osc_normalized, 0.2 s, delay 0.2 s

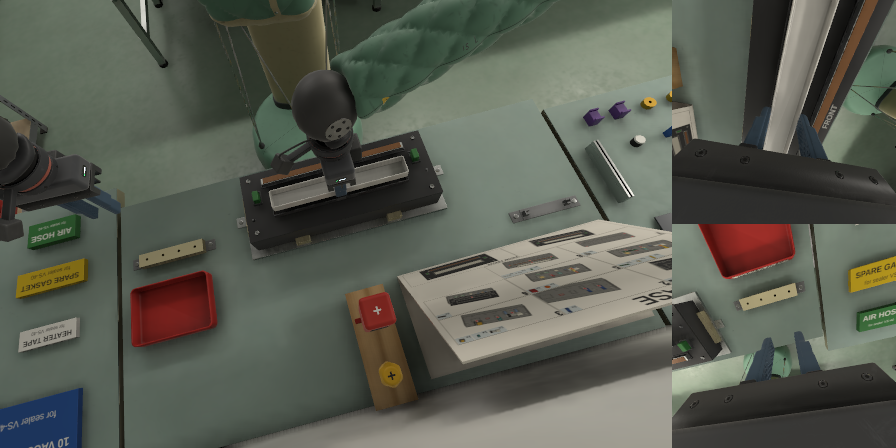R 750 -203 177, 0 0 -100, 19 -98 0, 30. L 683 200 106, 0 0 -100, -97 -23 0, 37. Camera 976 240 665, -34 -7 -94, 1 100 -8

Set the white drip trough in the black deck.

[0.000, 0.000, 0.000, 0.000, 0.000, 0.000, 0.46, 0.001, 0.000, -0.043, 0.000, 0.000, 0.000, 0.99]
